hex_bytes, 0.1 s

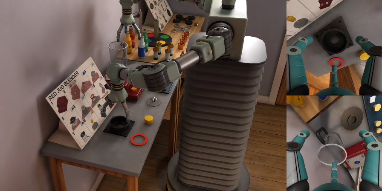R -97 854 1934, 0 100 0, 20 0 -98, 138, tips 0 -77 147, 67 39 147, -67 39 147. L -123 993 1317, 0 100 0, 33 0 94, 122, tips 0 69 147, 60 -35 147, -60 -34 147. Base. Camera 1084, 0 56 83, 100 0 0

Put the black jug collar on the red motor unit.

800800800800800800075800800800800800800800800800802806866800800800244800800800800800800800800800800800800
